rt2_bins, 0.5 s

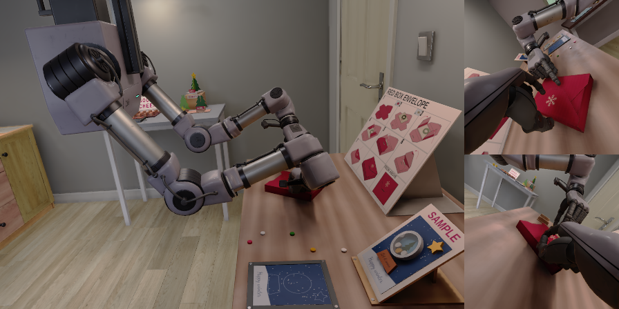R 523 -86 10, -5 33 -94, 11 94 33, 0, tips 33 78 95, 26 110 121, 5 40 64, -11 38 59, -27 37 54. L 560 45 62, 6 -23 -97, -8 97 -24, 33, tips 15 -13 124, 23 -79 125, 5 -43 75, -11 -40 66, -27 -38 59. Base. Camera 315 -911 456, 3 94 -33, 99 -7 -10

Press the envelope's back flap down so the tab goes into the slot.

0 128 128 128 128 128 128 255 128 128 128 128 128 128 128 128 128 128 128 128 128 128 128 77 172 125 130 144 163 168 128 128 128 128 128 128 128 128 128 128 128 128 128 128 128 128 128 128
